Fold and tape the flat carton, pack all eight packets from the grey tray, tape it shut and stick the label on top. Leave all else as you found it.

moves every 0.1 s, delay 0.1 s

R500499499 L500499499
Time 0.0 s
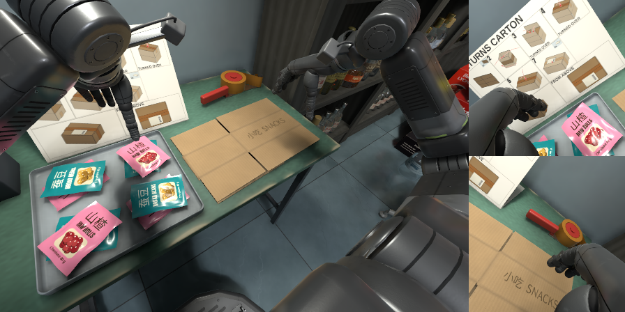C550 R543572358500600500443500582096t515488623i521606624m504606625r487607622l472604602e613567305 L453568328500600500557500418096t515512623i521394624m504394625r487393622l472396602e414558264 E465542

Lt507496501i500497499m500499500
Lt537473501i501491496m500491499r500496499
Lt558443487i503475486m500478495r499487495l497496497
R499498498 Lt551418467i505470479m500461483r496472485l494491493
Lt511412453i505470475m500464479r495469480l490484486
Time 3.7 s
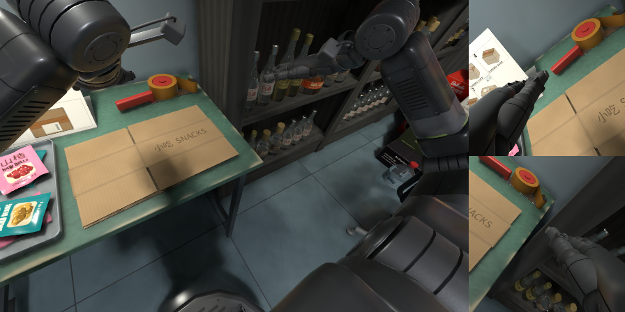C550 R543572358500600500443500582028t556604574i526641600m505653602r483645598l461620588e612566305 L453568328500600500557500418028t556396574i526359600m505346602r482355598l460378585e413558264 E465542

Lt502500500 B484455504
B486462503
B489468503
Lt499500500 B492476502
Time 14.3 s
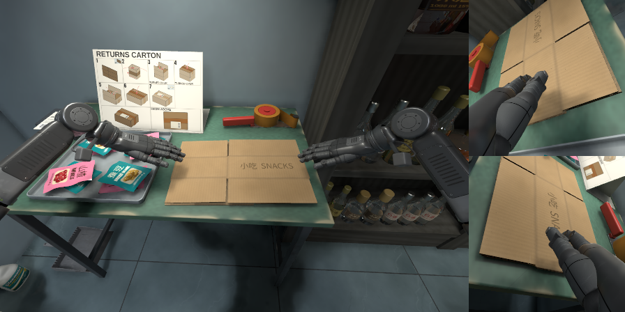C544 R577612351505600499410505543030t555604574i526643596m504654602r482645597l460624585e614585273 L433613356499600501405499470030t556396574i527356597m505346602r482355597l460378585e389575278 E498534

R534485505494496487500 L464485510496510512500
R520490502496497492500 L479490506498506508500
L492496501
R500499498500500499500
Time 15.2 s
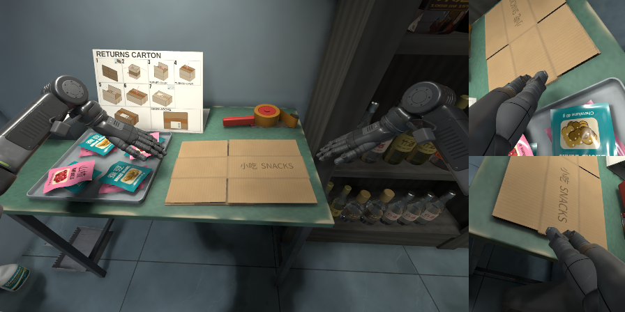C544 R591606352522597491410524537030t555604574i526643596m504654602r482645597l460624585e612577279 L419608360482598497403482483030t556396574i527356597m505346602r482355597l460378585e395567285 E498534

hold
hold
R499501499 L499501499
R498511498 L499512498
R496523498 L498525497
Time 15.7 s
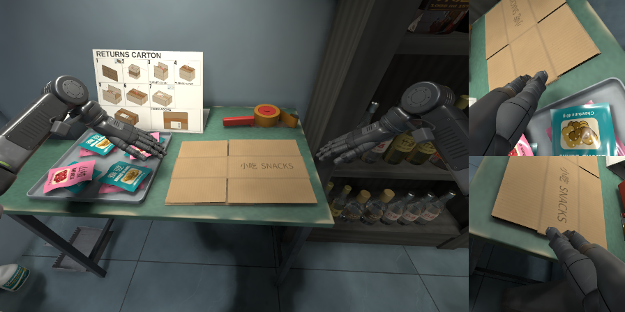C544 R590607353522597491410524537030t555604574i526643596m504654602r482645597l460624585e612577279 L419608360482598497403482483030t556396574i527356597m505346602r482355597l460378585e395567285 E498534

R495530498 L498533497
R494528499 L497530497500500499500
R496517498 L499519498
L499506498
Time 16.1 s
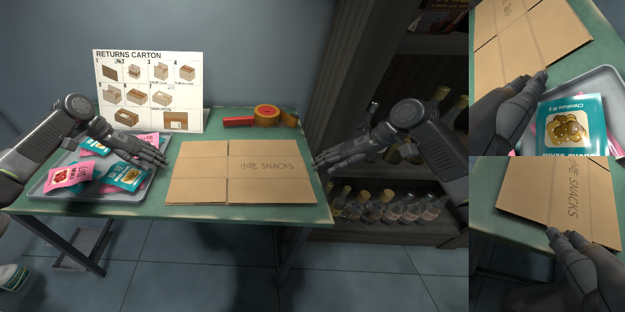C544 R589617352522597491410524537030t555604574i526643596m504654602r482645597l460624585e612582277 L418620359483598497403482483030t556396574i527356597m505346602r482355597l460378585e395572284 E498534

R500499499
hold
hold
R500500499 L500501499
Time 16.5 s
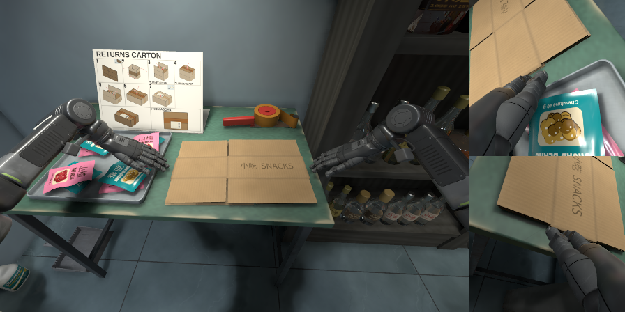C544 R588619352522597491410524537030t555604574i526643596m504654602r482645597l460624585e612583277 L418622359483599497403483483030t556396574i527356597m505346602r482355597l460378585e395573284 E498534

R500502499 L501503499
R500504499 L501504499
R500505499 L500505499
R499505499 L500505499
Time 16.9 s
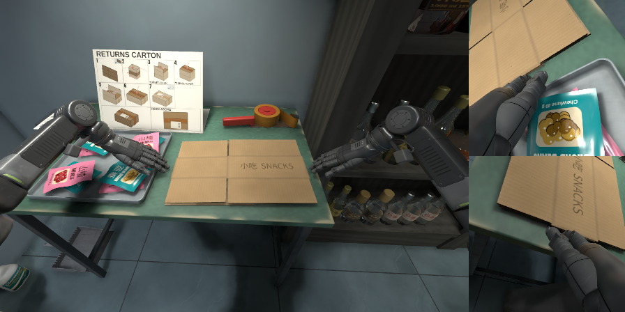C544 R588620352522597491410524537030t555604574i526643596m504654602r482645597l460624585e612583276 L418623359483599497403483483030t556396574i527356597m505346602r482355597l460378585e395574284 E498534

R499505499 L500505499
R500498499 L500499499
hold
Rm501499501 Lm500502502
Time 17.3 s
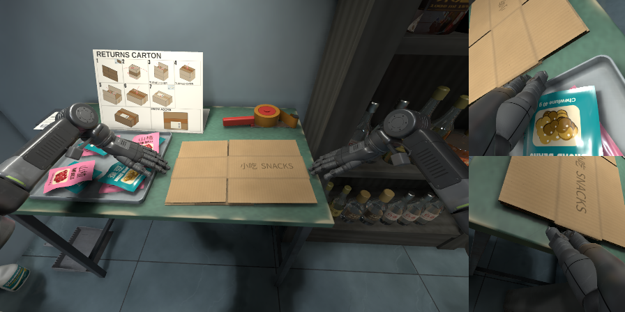C544 R588622352522597491410524537030t555604574i526643596m504654601r482645597l460624585e612584276 L418624359484599497403484483030t556396574i527356597m505346601r482355597l460378585e395575284 E498534

hold
hold
Lm499501501
R499499499
R495499499 L501499499m499501502
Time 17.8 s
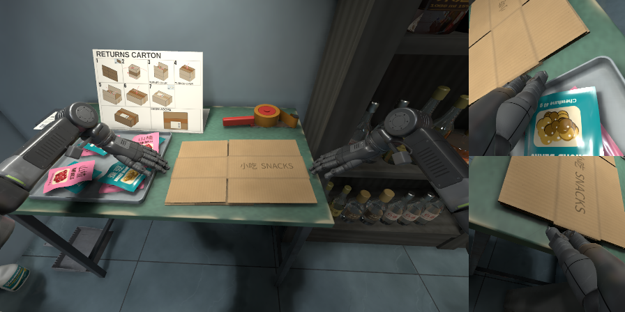C544 R588622352522597491410524537029t555604574i526643596m505653602r482645597l460624585e612584276 L418624359484599497403483483030t556396574i527356597m504346601r482355597l460378585e395575284 E498534

R490499499 L504499499
R487499499 L506499499500499501500m500502502
R487499499 L506500499m500503502
R488498499 L505500499m500502502
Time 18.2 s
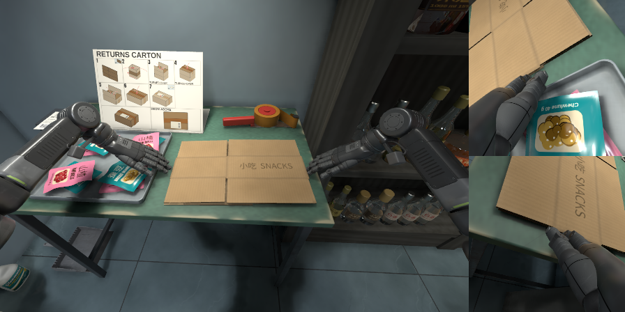C544 R584622352522597491410524537029t555604574i526643597m505653602r482645597l460624585e611585277 L420624359483599497403483482029t556396574i527356597m504348603r482355597l460378585e395575284 E498534

R489496499500500501500 L505501499m500500499
R490493499501499503500i501502499 L506501499m501500500
R490490500501499504500m501503496 L506502499500501501500m501498497
R492484500502499504500i503505495m502505495 L505502499500501501500m501497497
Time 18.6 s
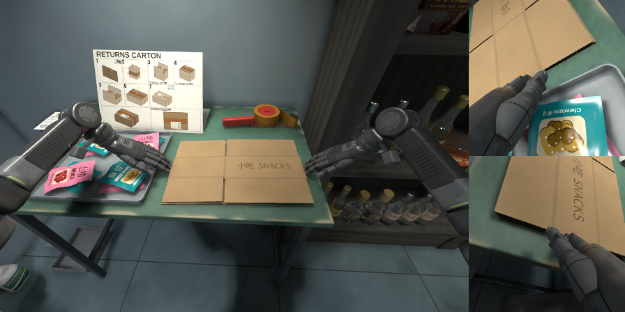C544 R582620352521598492410522537024t555604574i524638602m503648607r482645597l460624585e610585277 L421623359484599497403484482027t556396574i527356597m504352607r482355597l460378585e395575284 E498534

R492479500i504507492 L504503499
R493475499501498503500i505508491m503508492 L504504499499501501500m502494494
R494475500i505509490m503507492 L505504499499501500500m502493493
R494481500i505509489m504507491 Lm502492492
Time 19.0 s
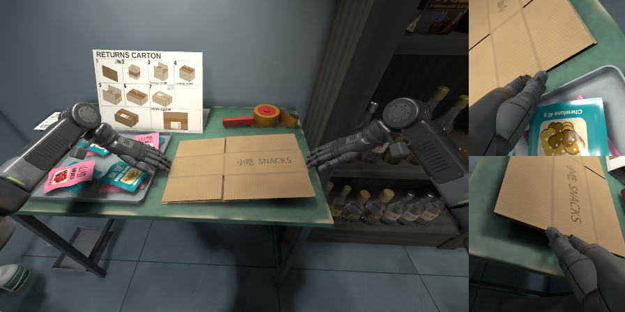C544 R581613352517598493409519538024t555604574i524638603m503648608r482645597l460624585e611583278 L421624359485599498403485482026t556396574i527356597m503354608r482355597l460378585e395575284 E498534

Ri505509489m504507491 Lm502490491
Ri505509489m503509490 Lm502489490
Ri506509489m504511488 L505503499m503489489
Ri506509489m504510488 Lm503487484
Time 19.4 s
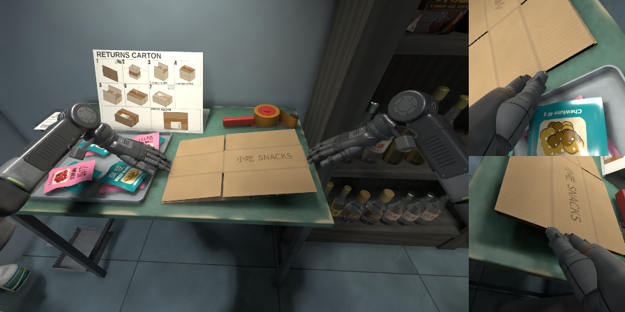C544 R581610353517598493410518538026t555604574i525641600m504650605r482645597l460624585e611582279 L421624359486599498403486481026t556396574i527356597m504353610r482355597l460378585e395576284 E498534

Ri506508490 Lm503485481
Rm502505493 Lm503485480
Ri504506491m502503496 Lm503487483
Ri504505492m502503496 Lm503487483
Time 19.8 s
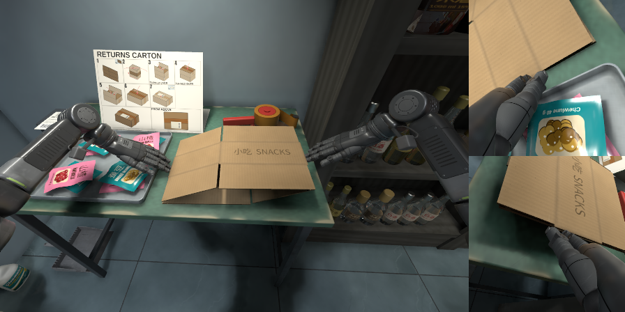C544 R581609353516599493409517538031t555604574i527645595m505655601r482645597l460624585e611582279 L421624359486599498403486481028t556396574i527356597m504351607r482355597l460378585e395576284 E498534

R493495499i504505493m501503495 Lm503487482
R487480499499498498500i504505492m501503494 L509504499500502500500m503486480
R481465500499498497500i503504494m501503495 L511505499500502498500m503485479
R477459500499498496500i503503495m501502496 L513506499500503497500m503487481
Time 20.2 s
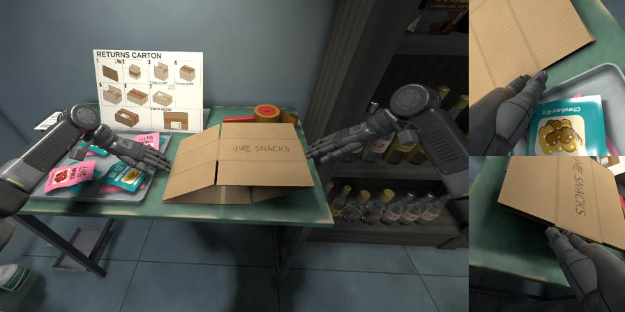C544 R578602353516598493409518538031t555604574i527646595m506655600r482645597l460624585e610579281 L422625359488599498403488480029t556396574i527356597m503349605r482355597l460378585e395577283 E498534

R475460499498499495500i503501497m500504493 L515506500500503496500m504488482
R473462498498499494500m500503494 L518505500501503496500m505491487
R471464499498499493500i503500498m499499499e485473520 L521504500501502495500
R468468499497499492500i503502495m499499499e485467519 L523505500501502495500m505493488
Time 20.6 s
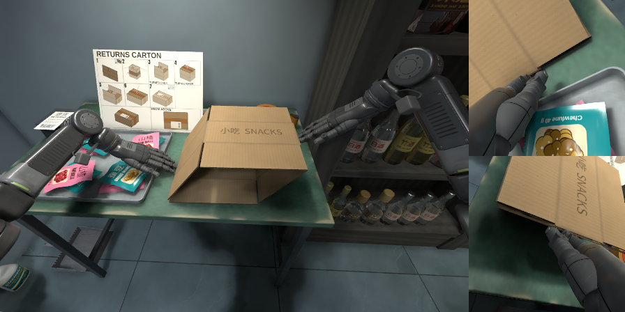C544 R570587352520598492410522537031t555604574i528645595m506655600r482645597l460624585e606573286 L426627359493600499402493481030t556396574i527356597m503345601r482355597l460377585e396578283 E498534

R466471499496500492500i502500498m499502496e483464519 L523505500501503494500m505493488
R461477499496500491500i501503494m499500499e479465519 L523505500501503493500m504494488
R459482499497500491500i500500498m499500500e476467518 L520504500501502493500m502495489
R456489499497500491500i500503493e471472518 L517503500502501494500
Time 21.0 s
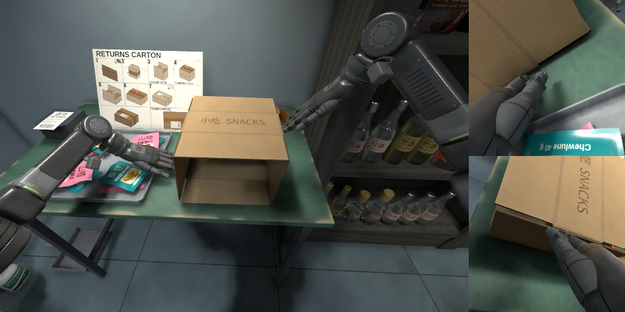C544 R556577352530594487413533536029t555604574i529644596m504652604r482645597l460624585e600560293 L434630360502600500401502483032t556396574i527356597m507342597r482355597l460377585e398581283 E498534

R456495499497500493500i499500497m500500499 L512503499502500494500m500497492
R456503500498500494500i499502494 L508503499501500495500m499496492
R456508500498500495500i499503493m500502497 L505502499501500495500m499497495
R456512500498500495500i500503494m501504495 L504502499501501496500m498498497
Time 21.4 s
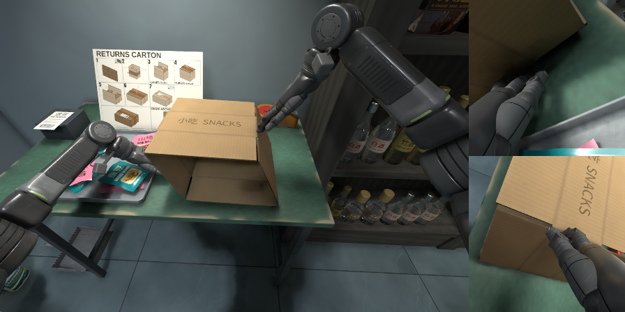C544 R538576352539590484417543535027t555604574i528644593m504648608r482645597l460624585e588552300 L439632360509600502402510483033t556396574i527356597m507340590r482355597l460377585e400584282 E498534

R469512499i500501499m501505494 L502502499501501497500m498499499
R501504499501500501500i499498505m501506493 L500498499500500499500m499500501
R533496498502500505500i499497507m501506493 L499496499500500501500m499500502
R549491498503500507500m500505494 L500495499500500503500m500500502
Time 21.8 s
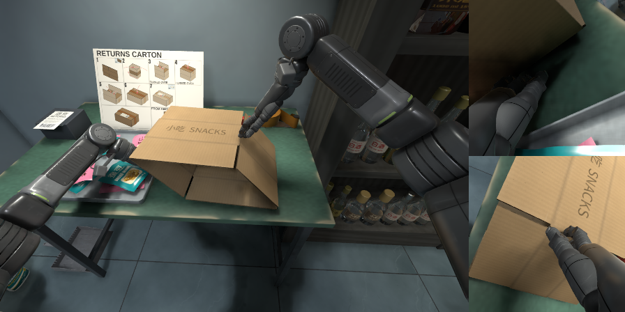C544 R532579352542589483418545535029t555604574i527646591m505651606r482645597l460624585e580553303 L440633360513599502402513484033t556396574i527356596m505341592r482355597l460377585e401586282 E498534

R550491497503500507500i500498504m500502497e538503484 L500496499500500503500m500502504
R548491498502500506500m499501498e534499484 L498497499499500503500m500503505
R547491498502500506500m499500499 L496495499499500503500m500503505
R543492498503500507500m499500500 L493489499499500503500m500503505
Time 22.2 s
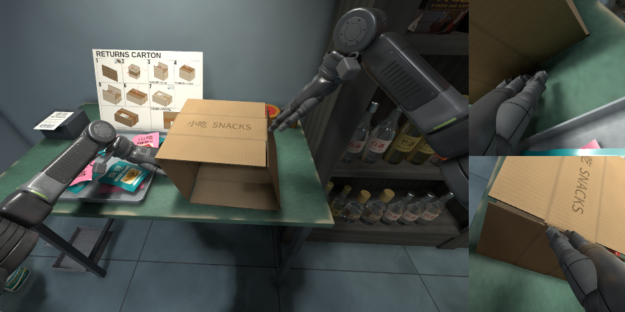C544 R551576352533593486414536536028t555604574i527644596m504651605r482645597l460624585e595555297 L439631360509600501402509484032t556396574i527356596m504343596r482355597l460377585e400584283 E498534

R540494498503500507500m500499500 L486480499500500503500m500504505
R534497497503500508500 L477469499500500503500
R526499497503500508500m500500499 L474466499500500503500
R514500498m500506493 L482476499
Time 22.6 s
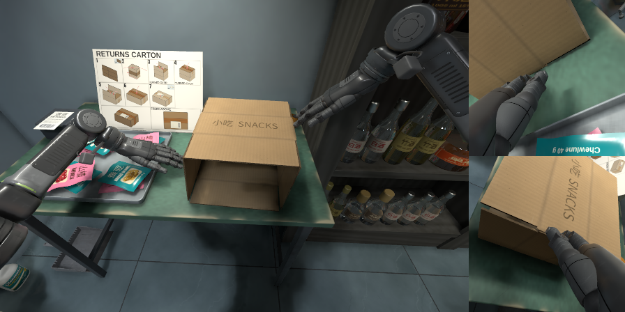C544 R567574351521597491410523537026t555604574i527643597m504647610r482645597l460624585e608557288 L430621360504600501401504484030t556396574i527356596m504347602r482355597l460377585e396578283 E498534

R504499499501500502500
hold
hold
R500499499m500499500
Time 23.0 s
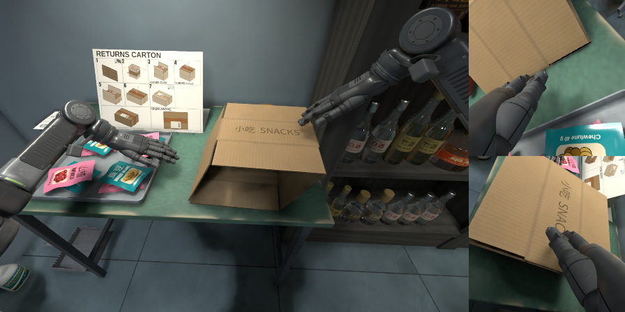C544 R568574352519598492410521538028t555604574i527643597m504651605r482645597l460624585e609558287 L429619360503600501401503484030t556396574i527356596m504347602r482355597l460377585e396577283 E498534

hold
hold
Rm500505494
hold
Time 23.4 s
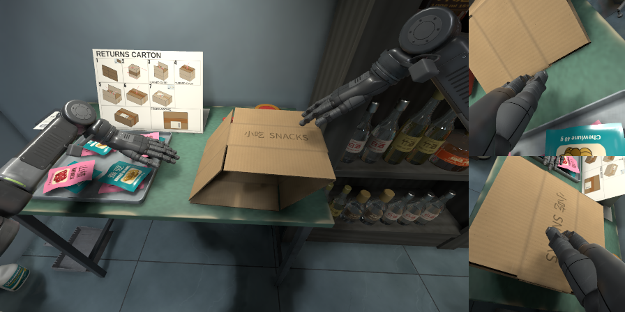C544 R568574352519598492410521538026t555604574i527643597m504647609r482645597l460624585e608558287 L429619360503600501401503484030t556396574i527356596m504347602r482355597l460377585e396577283 E498534

hold
hold
Rm500504495
hold
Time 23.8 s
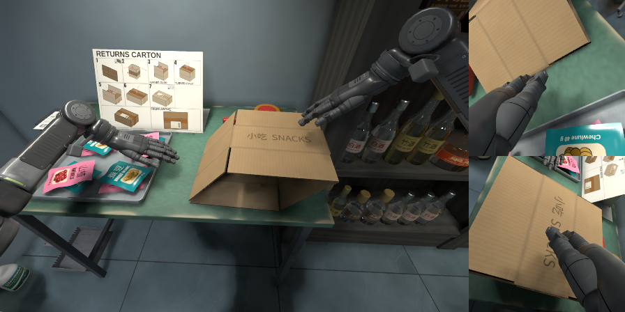C544 R568574352519598492410521538028t555604574i527643597m504650607r482645597l460624585e608558287 L429619360503600501401503484030t556396574i527356596m504347602r482355597l460377585e396577283 E498534

hold
Rl499501498
Rt509494503i499496505m500502497r500500501
Rt522470519i497486515m500491507r501495505l500500499
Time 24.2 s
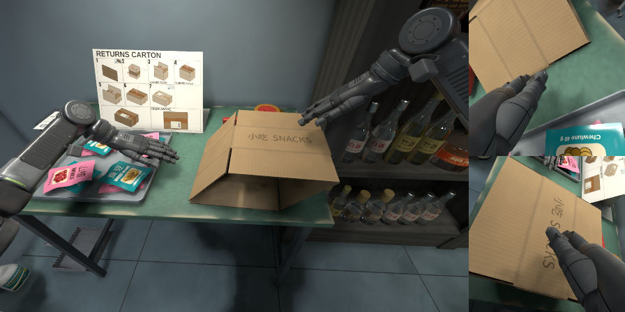C544 R568574352519598492410521538028t556604575i527643597m504651606r482645597l460623585e608558287 L429619360503600501401503484030t556396574i527356596m504347602r482355597l460377585e396577283 E498534

Rt516440537i496477520m500475515r503487512l503496505
Rt485415546i495469521m500467516r504474519l507491510
Rt446412533i497477514m500469510r504474517l509489511
Rt444438514i498487506r502483510l508487511
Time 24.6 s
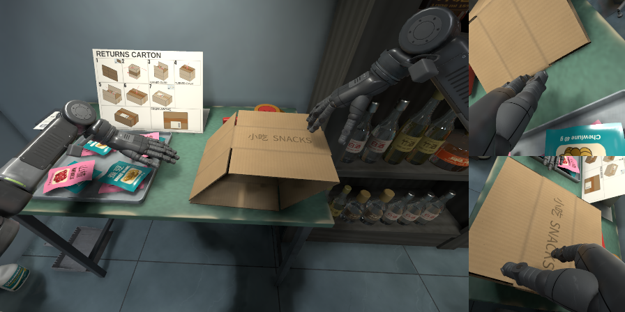C544 R568574352519598492410521538067t566535618i522613621m504621623r485626613l465617593e608558287 L429619360503600501401503484030t556396574i527356596m504347602r482355597l460377585e396577283 E498534

Rt466467500m500490501r502485506l505491507
Rt487487497l503494504
Rt494496499
hold
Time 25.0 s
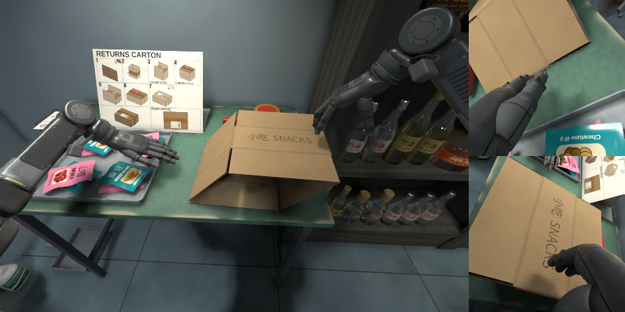C544 R568574352519598492410521538096t519488623i521606624m504607625r488608622l471605602e608558287 L429619360503600501401503484030t556396574i527356596m504347602r482355597l460377585e396577283 E498534

hold
R500495498l500499501 L500495499
R500488497501500500500e495495501 L500488499e507493501
R500480497l500500501e491489500 L500479499e512486501
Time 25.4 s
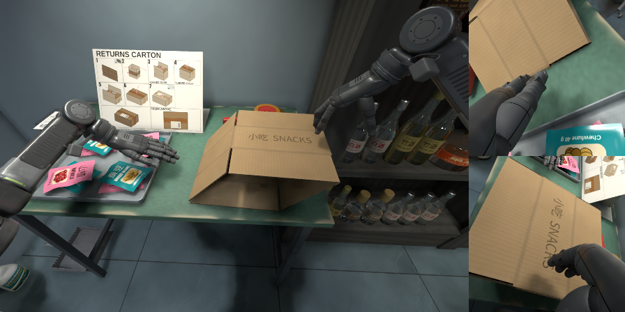C544 R568574352519598492410521538096t515488623i521606624m504607625r488607622l472604602e608558288 L429618360503600501401503484030t556396574i527356596m504347602r482355597l460378585e396577283 E498534

R500474498e489483500 L501473498501500500500e516481500
R500472498e488479501 L501472498e516478501
R500473499e489478500 L500473499e515476502
R500476499e490478499 L500476499e514475502
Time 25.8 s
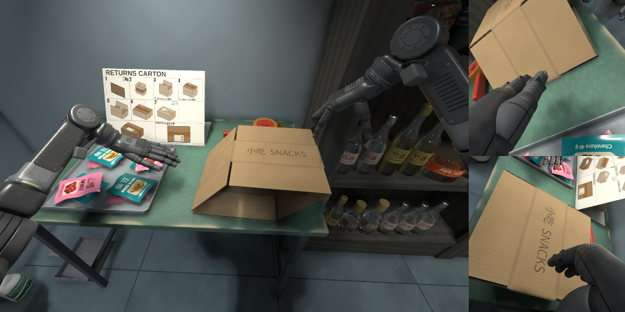C541 R568573357519598493410520538096t515488623i521606624m504607625r488607622l472603603e605562293 L429617366503600502401504484030t556396574i527356596m504347602r482355597l460378585e400581289 E498534

R500479500e492479498 L500478499e513474501
R499477500e492478498 L500477499e513473501
R500478499e492478498 L500478499e512473501
R500478499e493478499 L500479499e512473502
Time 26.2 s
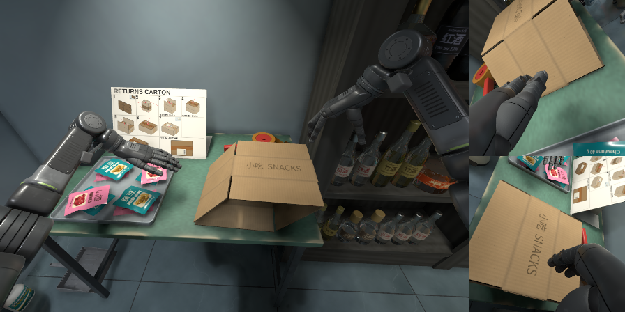C538 R567575363519598492410521538096t515488623i521606624m504607625r488607622l472603603e601563298 L428619372503600501401504484030t556396574i527356596m504347602r482355597l460378585e406580295 E498534

R500479499e493479499 L500479499e512473502
R500478499e492478499 L500478499e512472502
R500478499e492478499 L500478499e512471502
R499478499e492478500 L500477499e512470503
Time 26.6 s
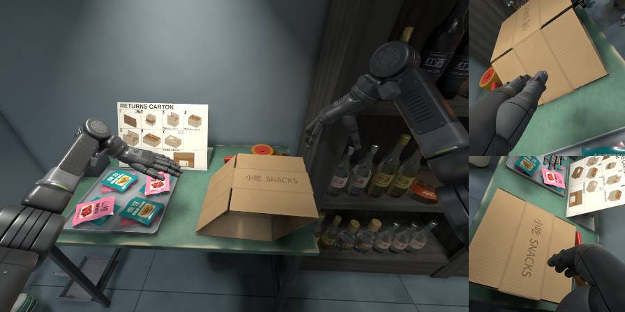C537 R567577367519598492410521538096t515488623i521606624m504607625r488607622l472603603e598565301 L428621376503600502401504484030t556396574i527356596m504347602r482355597l460378585e409581299 E498534

R500479499e492479500 L501478498e512470503
R500481500e492480500 L501480498499500500500e513470503
R500485500500500500500e493484500 L500486498e512473503
Re494493501 Le509484503
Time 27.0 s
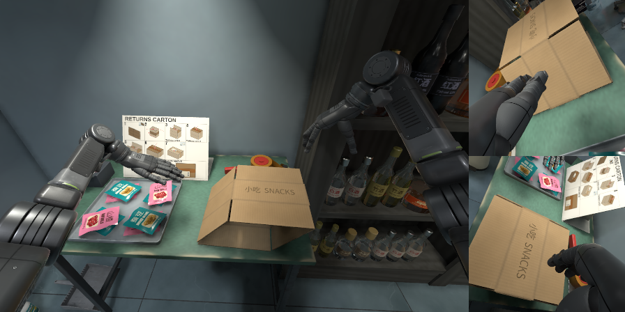C535 R567580371519598492410521538096t515488623i521606624m504607625r488607622l472603603e595566304 L428624379504600501401504484030t556396574i527356596m504347602r482355597l460378585e415578303 E498534

L500498499
hold
hold
hold
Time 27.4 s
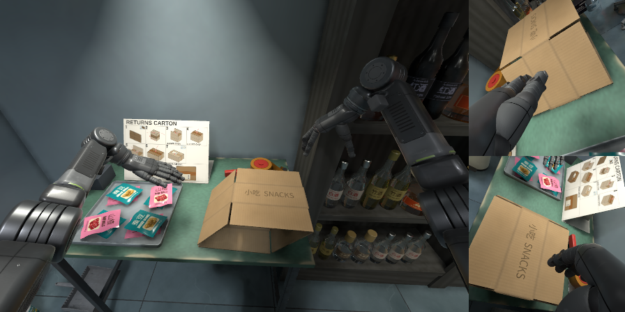C535 R567581371519598492410521538096t515488623i521606624m504607625r488607622l472603603e594567304 L428625379503600500401503484030t556396574i527356596m504347602r482355597l460378585e416577304 E498534

hold
hold
hold
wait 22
Re503494500
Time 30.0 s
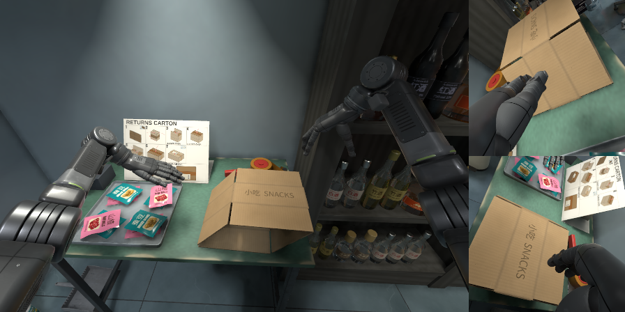C535 R567580371519598492410521538096t515488623i521606624m504607625r488607622l472603603e594567304 L428625379503600500401503484030t556396574i527356596m504347602r482355597l460378585e415577304 E498534

Re507490498
R500499499500500500500e510487495
Re508487497
R498500497502501501500t500509501i500492501m500496500r500496500l500497502e511493494 L499497498500499500500
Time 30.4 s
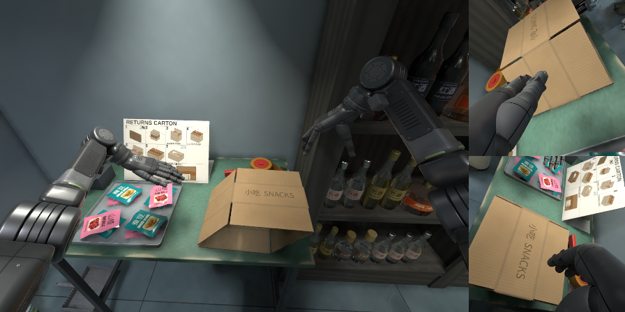C535 R567581371520598492410521537096t515488623i521606624m504607625r488607622l472603603e598563303 L428625379503600500401503484030t556396574i527356596m504347602r482355597l460378585e415577304 E498534

R494503491507505504500t500514501i500486501m500490500r500491500l500492504e520509486 L497494495500498500500
R489506485511509507500t500516501i500485501m500488500r500489500l500490505 L494491493500496500500
R487508482513511509500t499513500i500487500m500488500r500489500l500491504 L493490491501495500500
R486508482514511509500t499513500i500487500m500488500r500489500l500490503e525529472 L493490491501495500500
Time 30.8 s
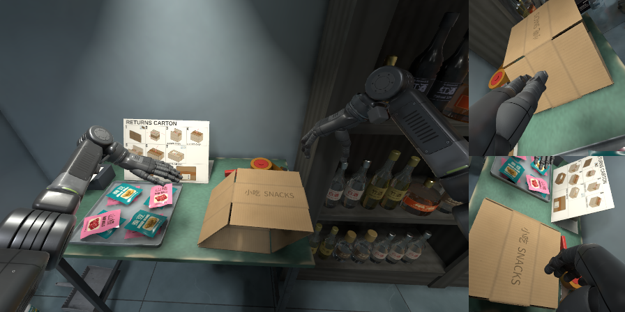C535 R563583367512599503413509549072t515505624i521589625m504594625r488595622l472593608e608569295 L426622378503600501402503479030t556396574i527356596m504347602r482355597l460378585e411582300 E498534

R486509482514511509500t500514500i500488500m500488500r500489500l500489501 L493490491500495500500
R486509483514511509500t500507500i500489500m500488500r500489500l500488500 L493490492500495499500
R486509483513511509500t500504500i500495500m500488500r500488500l500491500 L493490493500495499500
R485510483514511509500t500502500i500496500m500495500r500494500l500495500 L493490493500495500500
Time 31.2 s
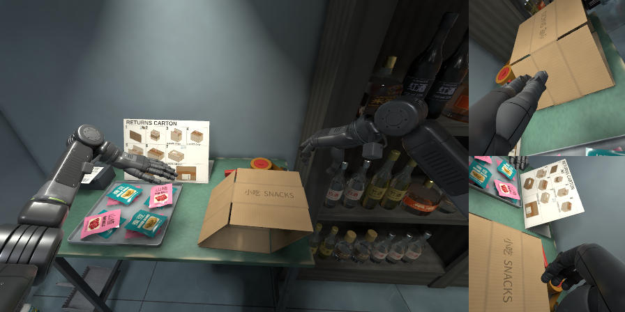C535 R558587362503598520421490560048t515516624i521577625m504581625r488583622l472580609e615577286 L424619375504600502404504473030t556396574i527356596m504347602r482355597l460378585e407585298 E498534

R485510482514511508500m500495500r500495500 L493490492500496500500
R486510482514511508500t500499500i501500500m500499500r500497500 L493490492500496500500
R485509482514511509500t501511498i500494499m500496499 L492490492500495499500
R485510483513510509500t500502500i500499500m500499500 L493490493500495499500
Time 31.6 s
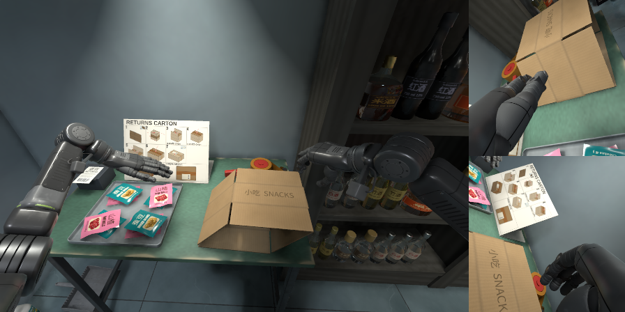C535 R552591356496592539433469568043t515517624i521575625m504576625r488576622l472577609e622583274 L421615373503600502406504467030t556396574i527356596m504347602r482355597l460378585e403587294 E498534

R485510483513510508500t501511498i500494499m500497499 L493491493500495500500
R484510483514511508500t500496501i500503501m500500501 L493490493500495500500
R484510483514511508500 L493490492500495500500
R485510483514511508500 L493490492500496500500
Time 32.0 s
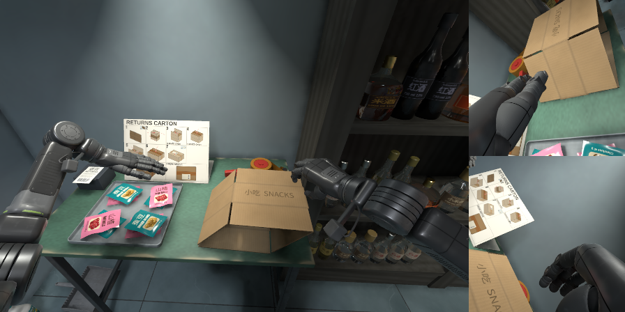C535 R545595350493582557449448568034t516523624i521572625m504574625r488575622l472577609e623591265 L418611370504600502409504460030t556396574i527356596m504347602r482355597l460378585e400589291 E498534

R485510483514511508500i500501500 L493490492500496500500
R485510484514511509500 L493489493500495499500
R485510484514511508500 L493490493500495499500
R485510484515512508500 L493490493500495500500
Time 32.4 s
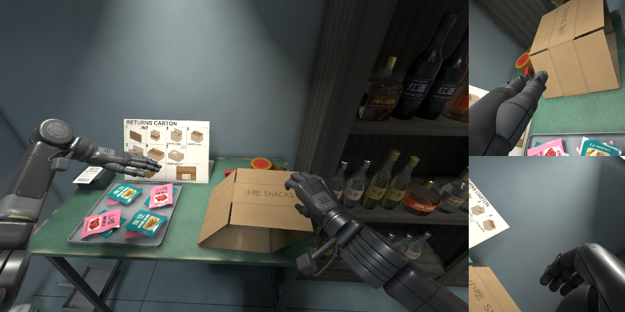C535 R539599344493569572467430563040t515519624i521574626m504574626r488575622l472577609e614610256 L415608368504600502411505454030t556396574i527356596m504347602r482355597l460378585e397590289 E498534

R485510484515512508500 L493490492500495500500
R485511484514512508500 L493490492500495500500
R485511484514511508500e442532451 L494490493500496500500
R486512485514511507500e444523452 L494490493500496500500
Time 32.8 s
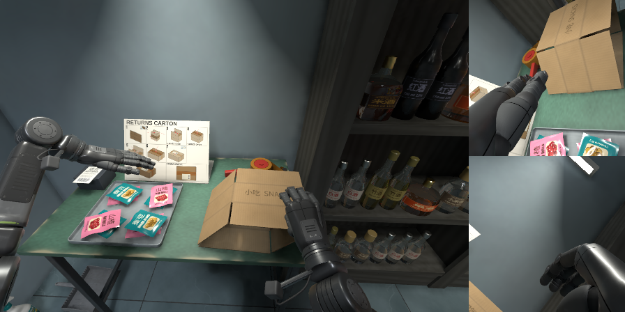C535 R533602338498552585486416552040t515519624i521574626m504574626r488575622l472577609e594629239 L412604365504600503415505448030t556396574i527356596m504347602r482355597l460378585e394590286 E498534

R487515486513511507500e451514458 L494491494500496500500
R488520488511509506500 L495492495500496500500
R491529491508506504500 L497493496500497500500
R495539495506504503500 L499495497500498500500
